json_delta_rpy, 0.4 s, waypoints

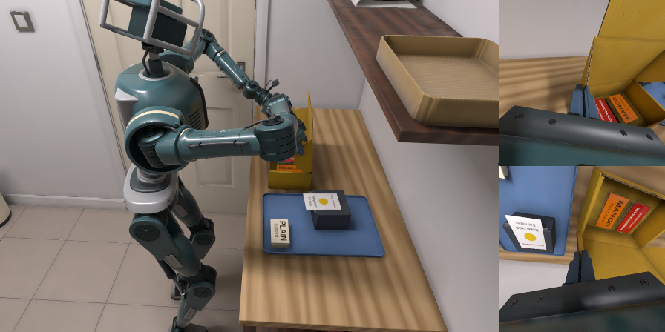R 472 -34 1050, 42 11 -90, -33 94 -4, 2. L 500 234 1021, 78 -50 -38, -55 -83 -4, 2. Base. Camera 204 -982 1750, 8 78 -62, 100 -9 2

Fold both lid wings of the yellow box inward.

{"right": {"position": {"x": -12.9, "y": 16.3, "z": -6.7}, "rotation": {"roll": 3.1, "pitch": -4.5, "yaw": -17.2}, "grip": 0.00}, "left": {"position": {"x": -13.7, "y": -13.2, "z": -12.6}, "rotation": {"roll": -3.1, "pitch": -4.0, "yaw": 17.4}, "grip": 0.01}, "base": {"forward": -0.2, "left": -0.2, "turn_left": 0.0}}
